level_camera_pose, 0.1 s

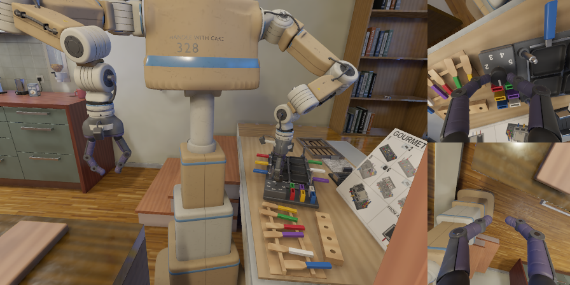R -269 287 541, 0 100 0, -97 0 -26, 23, tips 0 -20 146, 0 20 146. L 255 408 753, 0 100 -1, 44 1 90, 26, tips 0 22 145, 0 -21 145. Base. Camera 515, 1 35 94, 100 -3 0
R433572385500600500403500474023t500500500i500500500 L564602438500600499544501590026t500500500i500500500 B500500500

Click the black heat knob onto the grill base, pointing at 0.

Rt500501499i500500499 L562603439500600500542500591012t500477491i500533484
